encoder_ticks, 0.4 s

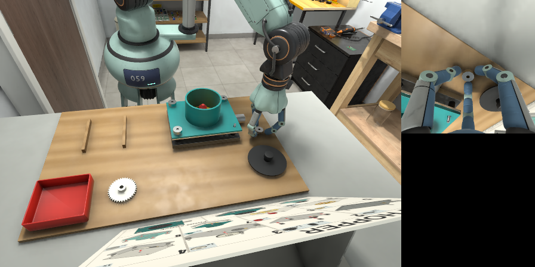R joints -36 45 76 -6 52 33, 478 356 25, 1 1 -100, 99 10 1, 31, tips 0 -24 146, 21 11 147, -21 12 146. Torso joints 273. Base. Camera 915 94 470, -69 14 -71, 15 99 5
1643,2565,2912,1980,2636,2423,31,0,-24,146,21,11,147,-21,12,146,273,0,0,2048

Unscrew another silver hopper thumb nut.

1641,2549,2912,1981,2651,2422,28,0,-22,146,17,10,147,-17,9,147,273,0,0,2048
